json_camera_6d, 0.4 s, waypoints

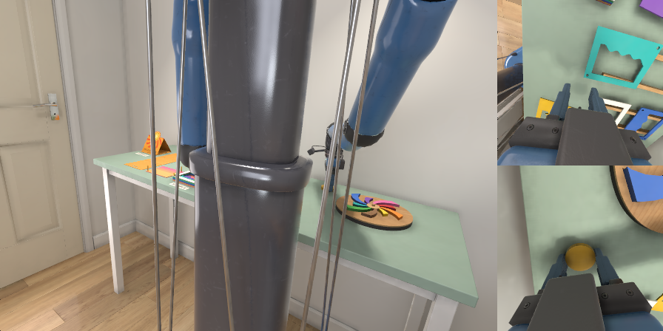R 326 83 1088, -6 96 28, -23 26 -94, 54. L -21 35 988, -6 96 28, 47 -22 86, 37. Base. Camera 379, 6 -96 -28
{"right": {"position": [0.326, 0.083, 1.088], "rotation": [0.972, 0.121, -0.202, -0.227, 0.257, -0.939], "gripper": 0.054}, "left": {"position": [-0.021, 0.035, 0.988], "rotation": [-0.882, -0.185, 0.432, 0.466, -0.220, 0.857], "gripper": 0.037}, "base": [0.000, 0.000, 0.000]}

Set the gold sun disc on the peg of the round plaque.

{"right": {"position": [0.328, 0.069, 1.083], "rotation": [0.972, 0.122, -0.202, -0.227, 0.258, -0.939], "gripper": 0.044}, "left": {"position": [-0.021, 0.035, 0.988], "rotation": [-0.882, -0.185, 0.432, 0.466, -0.219, 0.857], "gripper": 0.037}, "base": [0.000, 0.000, 0.000]}
